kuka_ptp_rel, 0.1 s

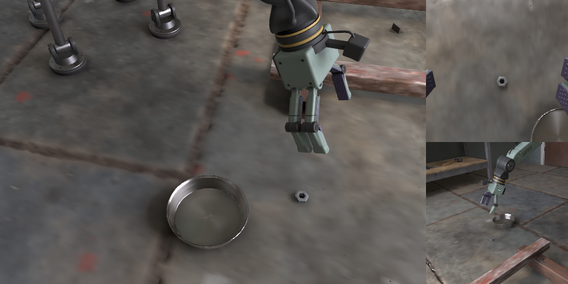R joints -139 -41 78 68 33 -40 -156, 782 120 209, 43 21 -88, 44 -90 0, 120. Torso joints 450. Camera 1039 -246 653, -56 33 -76, 53 85 -2

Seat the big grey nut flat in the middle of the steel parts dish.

PTP_REL {A1 -0.08, A2 -0.16, A3 -0.15, A4 -0.02, A5 0.11, A6 0.07, A7 0.16}
GRIP(120.0)
SET_torso({t1 -9.9})
